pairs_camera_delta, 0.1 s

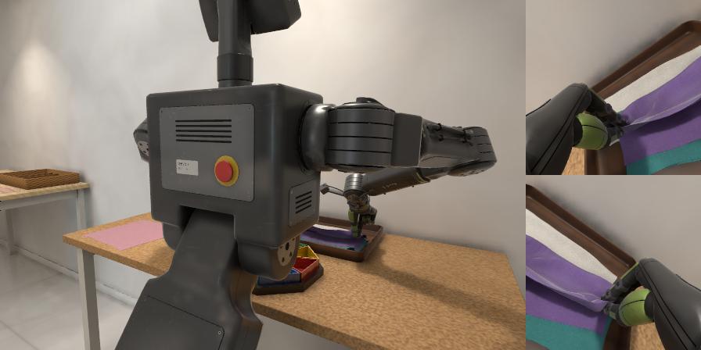R 308 190 1034, 2 95 32, 51 -28 81, 0, tips 14 38 125, 24 48 125, 6 46 125, -10 43 56, -22 42 51. L 134 172 1138, 17 95 27, -53 32 -79, 0, tips 15 -40 125, 25 -49 125, 6 -48 126, -11 -43 56, -22 -42 51. Base. Camera 386, 1 -99 -14

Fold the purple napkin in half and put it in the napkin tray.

R: position x=+3 y=-13 z=+2 rotation rx=-0.5 ry=-0.1 rz=+0.3 thumb thumb_x=+6 thumb_y=+39 thumb_z=-20 index index_x=-7 index_y=-18 index_z=-9 middle middle_x=-2 middle_y=-17 middle_z=-11 ring ring_x=+0 ring_y=+0 ring_z=+0 little little_x=+0 little_y=+0 little_z=+0 | L: position x=+2 y=-12 z=+2 rotation rx=-0.1 ry=+0.0 rz=+0.1 grip=+1 thumb thumb_x=+5 thumb_y=-37 thumb_z=-20 index index_x=-8 index_y=+18 index_z=-9 middle middle_x=-2 middle_y=+18 middle_z=-12 ring ring_x=+0 ring_y=+0 ring_z=+0 little little_x=+0 little_y=+0 little_z=+0 | base forward=+0 left=+0 turn_left=+0.0
